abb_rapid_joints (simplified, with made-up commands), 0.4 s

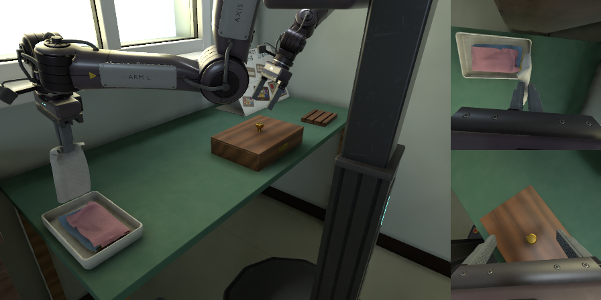R joints 11 80 -69 130 -16 -26 48, 274 -181 183, 27 38 -88, 82 -57 0, 110. L joints 11 -5 45 94 -54 -96 96, 448 398 193, 13 -1 -99, 99 -7 14, 8. Torso joints 889. Base. Camera -196 668 482, 53 -72 -45, -81 -59 0
T_ROB_R: MoveAbsJ [11.1,80.3,-69.2,130.0,-16.4,-25.9,48.1], v10, fine, tool0;
T_ROB_R: g_MoveTo 110.0;
T_ROB_L: MoveAbsJ [11.4,-4.7,44.7,93.9,-54.5,-96.4,95.9], v10, fine, tool0;
T_ROB_L: g_MoveTo 7.6;
Set_torso [889.5];
Set_base [0.0,0.0,0.0];

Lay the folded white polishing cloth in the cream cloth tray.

T_ROB_R: MoveAbsJ [11.0,80.2,-69.2,130.0,-16.4,-25.9,48.1], v10, fine, tool0;
T_ROB_L: MoveAbsJ [11.6,-1.7,45.1,90.6,-54.0,-94.1,94.9], v60, fine, tool0;
T_ROB_L: g_MoveTo 8.0;
Set_base [-0.1,0.0,0.0];
